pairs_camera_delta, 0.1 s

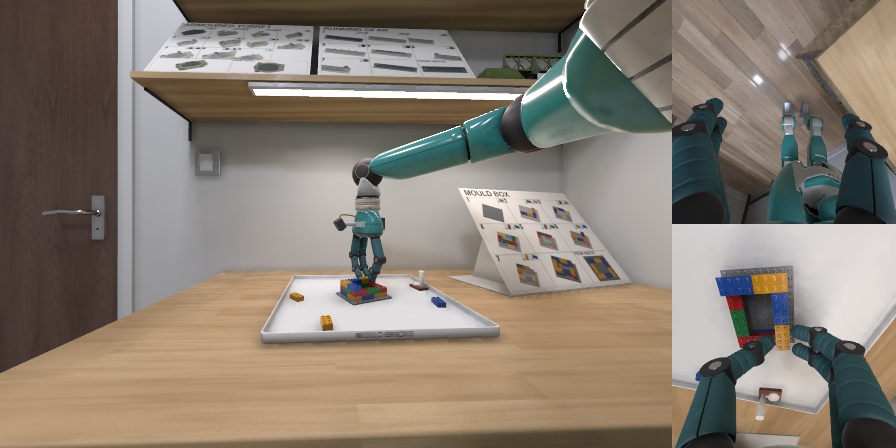R 73 117 526, 0 100 1, -43 -1 90, 19, tips 0 -19 145, 12 17 147, -12 17 147. L -377 -57 59, 0 100 0, 70 0 72, 126, tips 0 75 145, 12 -74 147, -12 -74 147. Base. Head -46 0. Camera 162, 0 -100 0

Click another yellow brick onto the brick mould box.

R: position x=+0 y=-8 z=+0 rotation rx=+0.5 ry=+1.0 rz=+0.5 grip=+2 thumb thumb_x=+0 thumb_y=+0 thumb_z=+0 index index_x=+0 index_y=+2 index_z=+0 middle middle_x=+0 middle_y=+2 middle_z=+0 | base forward=+0 left=+0 turn_left=+0.0 | head pan=+0.1 tilt=+0.0
